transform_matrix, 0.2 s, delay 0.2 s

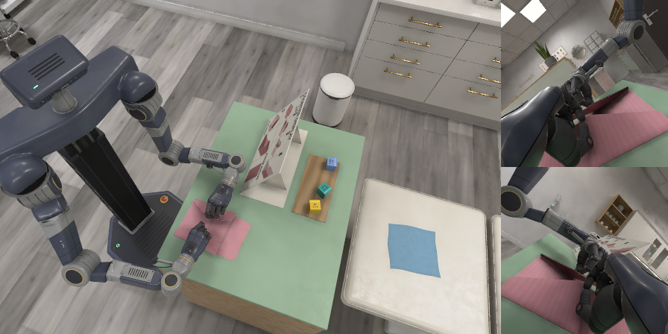R 450 49 28, -15 64 -76, -18 74 65, 0, tips 18 41 103, 19 58 106, 6 45 63, -10 43 56, -22 42 51. L 434 114 28, 16 -63 -76, -17 74 -65, 0, tips 18 -40 103, 18 -61 107, 6 -45 65, -10 -43 58, -21 -41 53. Base. Camera 835 -185 1209, -30 42 -86, 79 61 2
right matrix: -0.973 -0.177 -0.149 0.450 -0.231 0.737 0.635 0.049 -0.003 0.652 -0.758 0.028; gripper: 0.000; thumb: 0.018 0.041 0.103; index: 0.019 0.058 0.106; middle: 0.006 0.045 0.063; ring: -0.010 0.043 0.056; little: -0.022 0.042 0.051
left matrix: -0.972 -0.174 0.155 0.434 -0.233 0.739 -0.632 0.114 -0.005 -0.651 -0.759 0.028; gripper: 0.000; thumb: 0.018 -0.040 0.103; index: 0.018 -0.061 0.107; middle: 0.006 -0.045 0.065; ring: -0.010 -0.043 0.058; little: -0.021 -0.041 0.053
base: 0.000 0.000 0.000

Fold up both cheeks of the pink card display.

right matrix: -0.973 -0.175 -0.151 0.449 -0.231 0.735 0.638 0.050 -0.001 0.655 -0.755 0.025; gripper: 0.008; thumb: 0.017 0.029 0.108; index: 0.017 0.061 0.108; middle: 0.006 0.044 0.071; ring: -0.010 0.041 0.063; little: -0.021 0.039 0.057
left matrix: -0.972 -0.176 0.154 0.434 -0.234 0.734 -0.638 0.114 -0.001 -0.657 -0.754 0.024; gripper: 0.007; thumb: 0.017 -0.030 0.108; index: 0.018 -0.060 0.107; middle: 0.006 -0.044 0.072; ring: -0.010 -0.041 0.063; little: -0.021 -0.040 0.057
